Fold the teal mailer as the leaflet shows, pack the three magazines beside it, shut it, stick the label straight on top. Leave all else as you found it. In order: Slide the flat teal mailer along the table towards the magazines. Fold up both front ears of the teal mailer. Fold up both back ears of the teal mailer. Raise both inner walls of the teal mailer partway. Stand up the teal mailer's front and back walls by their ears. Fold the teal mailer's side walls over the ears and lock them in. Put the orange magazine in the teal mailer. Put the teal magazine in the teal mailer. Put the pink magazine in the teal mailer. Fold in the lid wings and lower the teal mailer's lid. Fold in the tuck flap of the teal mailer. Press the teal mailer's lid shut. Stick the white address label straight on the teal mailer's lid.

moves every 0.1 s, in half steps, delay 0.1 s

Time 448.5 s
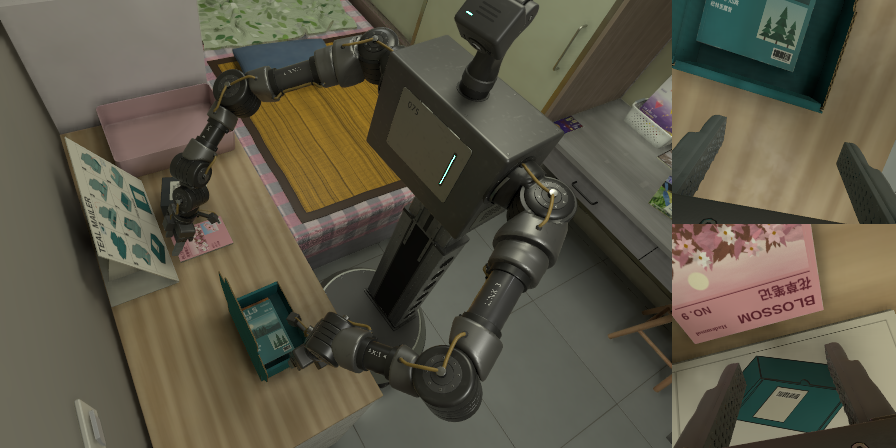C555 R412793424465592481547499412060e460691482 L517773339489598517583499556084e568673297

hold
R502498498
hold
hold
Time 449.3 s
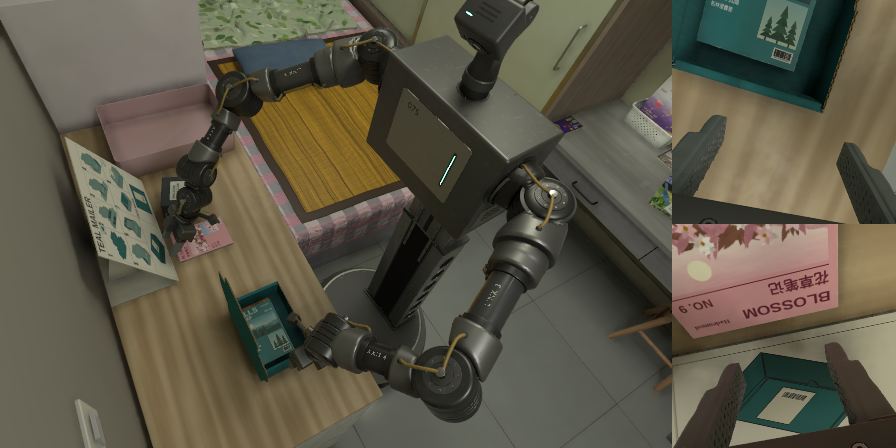C555 R411796424456586476549500413060e462695486 L517774339489598518583499556084e568673297

R504528502486500525500
R504522500
R508512503
R519508509
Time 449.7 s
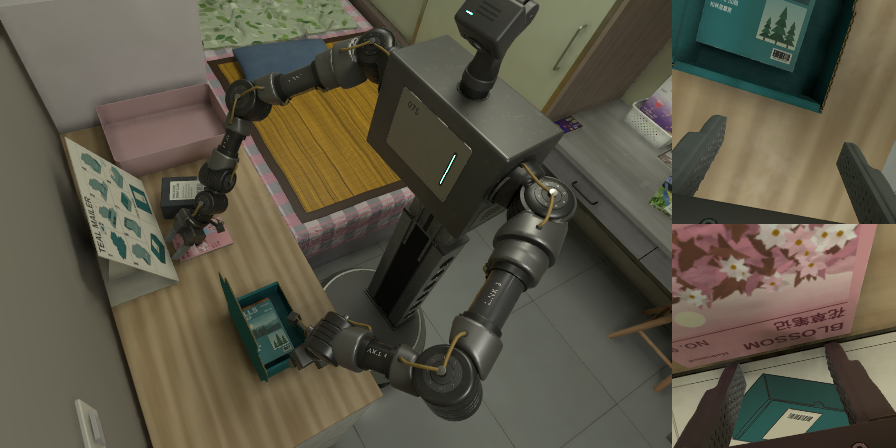C555 R411801425442575467549499413060e467702489 L518773339489598517583499556084e568673297

R542502525502500496500
R567504539505500490500e497484544
R585508547507500486500e496482548
R587510547509500485500
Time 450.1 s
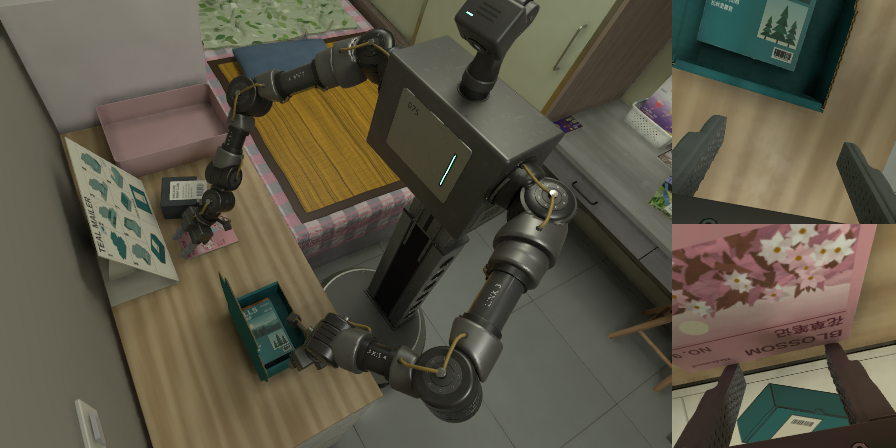C555 R418801428443576468548500413060e466701495 L518773339489598517583499556084e568673297

R587508547509498485500
R585508547507498485500
R585508547507500486500
R585508547507500486500
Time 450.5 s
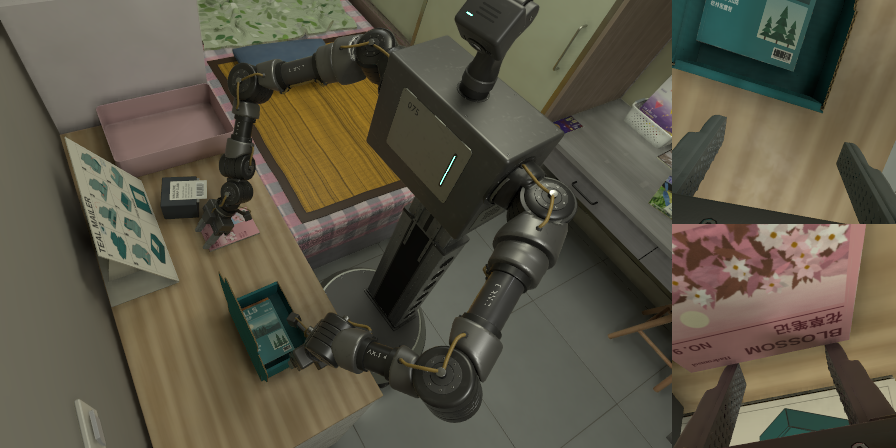C555 R434801438450582472549500413060e467698504 L518774339489598518583499556084e568673297

R587508549507500485500
R585506547507500485500
R583508544507500485500
R581506544507500486500e508494525
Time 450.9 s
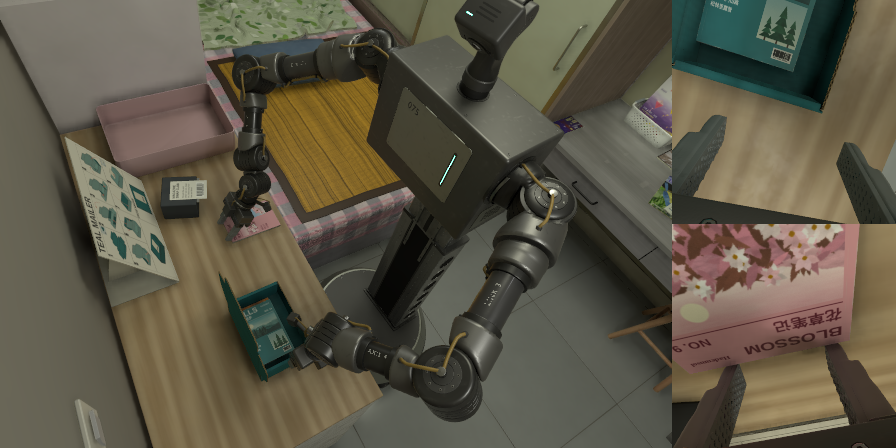C555 R451802447457587476549500413060e469697512 L518773339489598517583499556084e568673297

R569504537507500488500
R554500528505500490500
R531488516
R515476509500498496540
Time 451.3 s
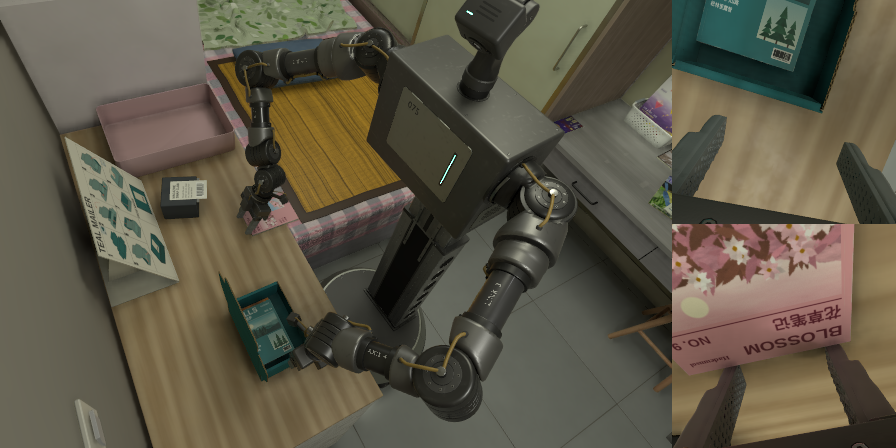C555 R464802454464591480549500413060e470696517 L518773339489598517583499556084e568673297

R517466513491494481540
R532462525485490465540
R541464537481486456534
R543468543479486454500
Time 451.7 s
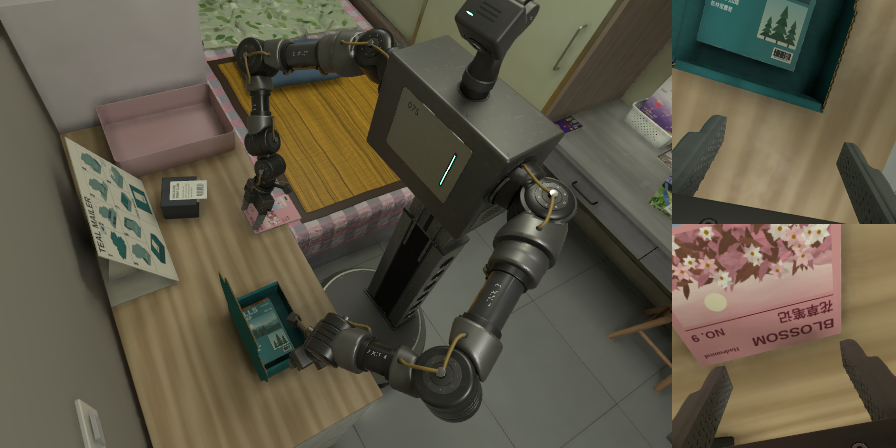C555 R469797458476594474551490415089e470689524 L517774339489598518583499556084e568673297

R539474545479486454500
R537480547479486454500
R534484549479486454500
R534484549479486454500
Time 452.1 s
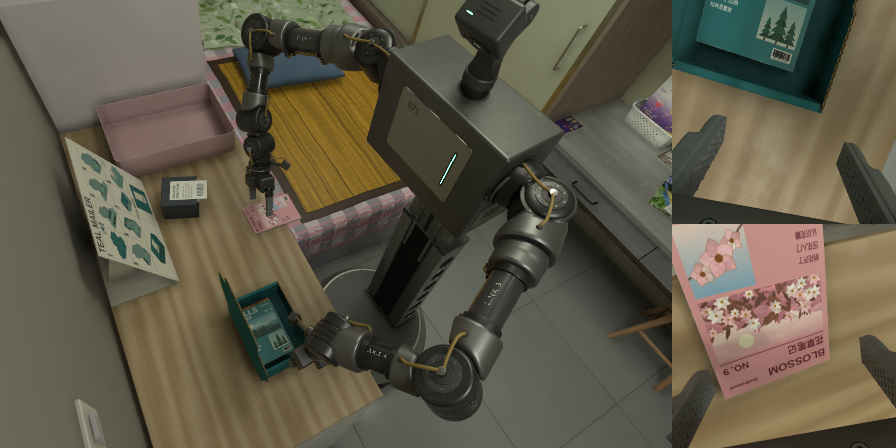C555 R478791467510591461551462423108e473680535 L518773339489598517583499556084e568673297

R534486549479486454500
R532488549479486454500
R531496544477486454500
R529502538479486456500
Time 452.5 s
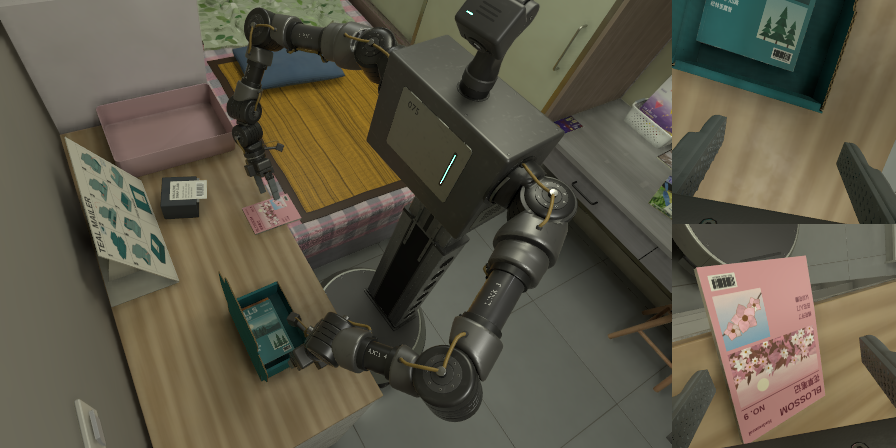C555 R484788477541577451542437435108e474679538 L518773339489598517583499556084e568673297

R520504522488490473500
R508500507495496490500
hold
hold
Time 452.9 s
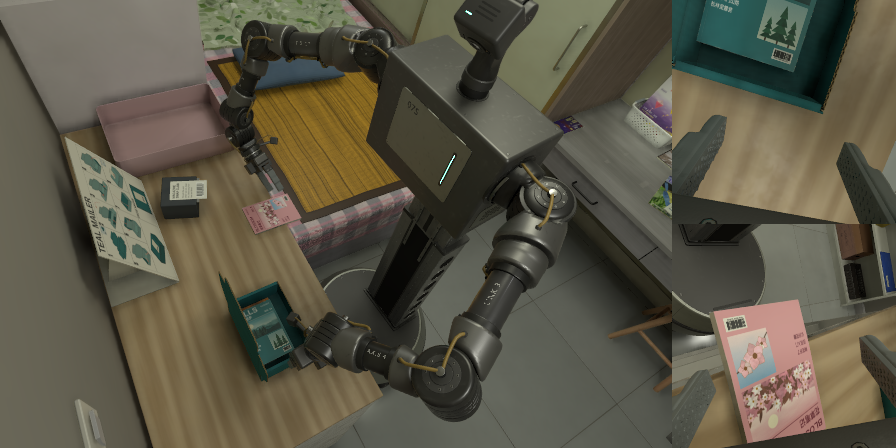C555 R488789483559562448531423444108e473684533 L517774339489598517583499556084e568673297

hold
hold
R515504509488500493500
R531510518475500486500
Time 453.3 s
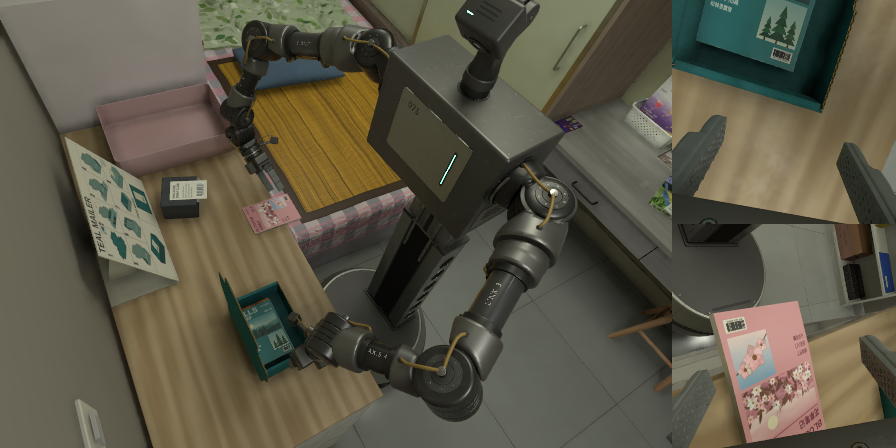C555 R488789483559562448531423444108e473684533 L518773339489598517583499556084e568673297

R529520516471500484500
R520528502477500486500
R515526483486500493500
R518520471
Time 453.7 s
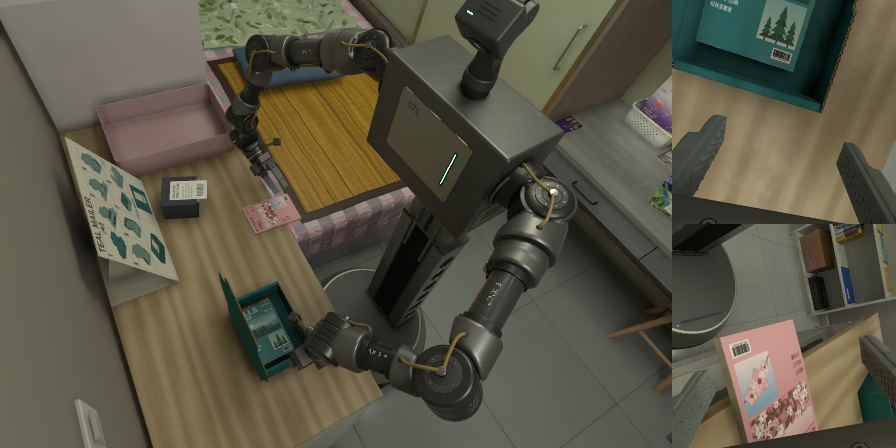C555 R493792485564546439523412458108e476693530 L518773339489598517583500556084e568673297

R521512467
R520508471500500500460
R511504485500500500460
R502500498500500500460
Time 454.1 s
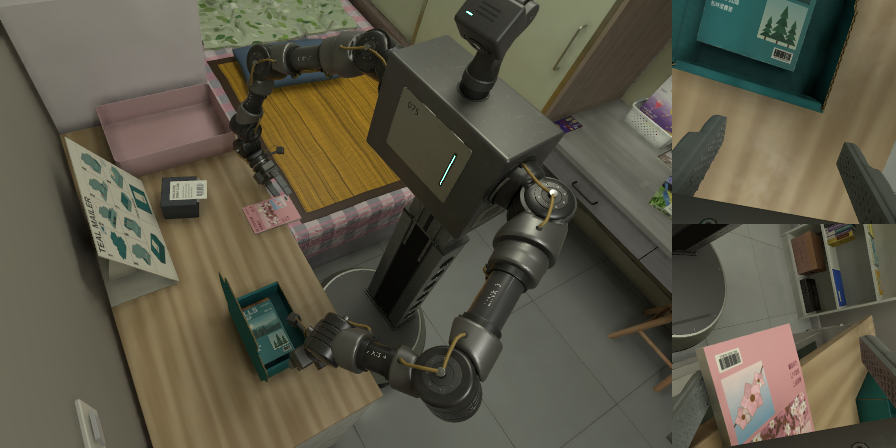C555 R497795479565544438522411460108e477697527 L518773339489598517583499556084e568673297

R496498506500500500460
R495496508500500500460
R496496506500500500460
R498496506500500500460
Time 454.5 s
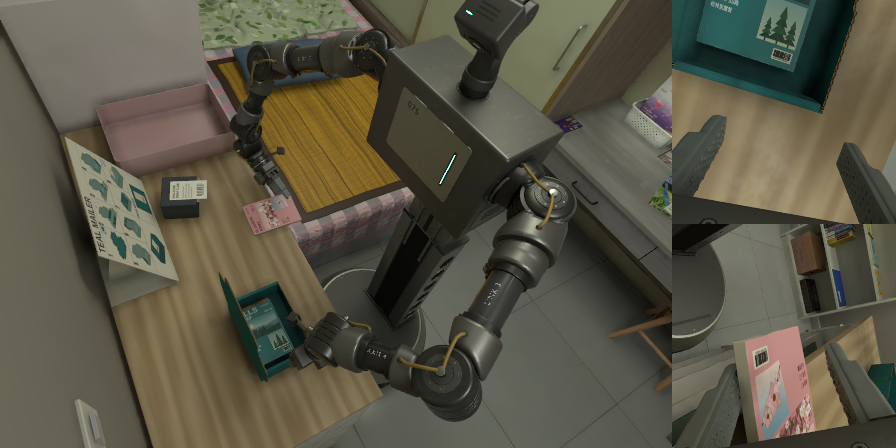C555 R497795480565544438522411460053e477697528 L517773339489598517583499556084e568673297

R498498504500500500462
R498496504
hold
R500496502
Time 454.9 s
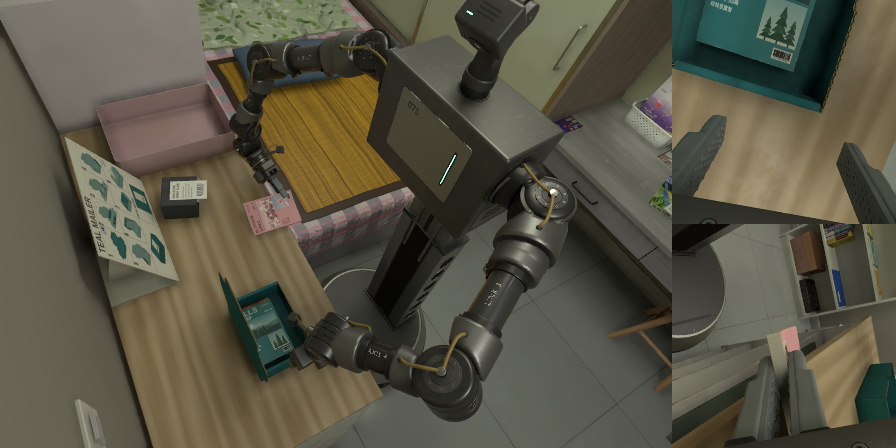C555 R496795480565544438522411461009e477697528 L518773339489598517583499556084e568673297

hold
hold
R500498500
hold
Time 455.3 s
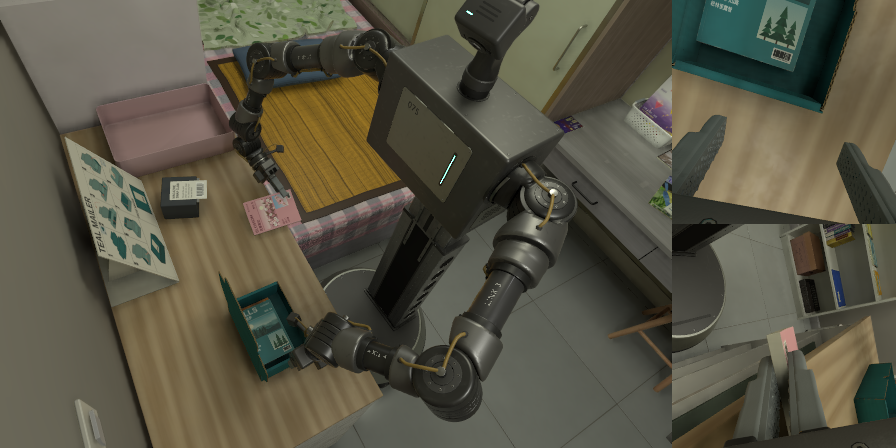C555 R496794481565544438522411460009e476696528 L518773339489598517583499556084e568673297

hold
R495454488
R490410473502502500500
R486392451504514500500
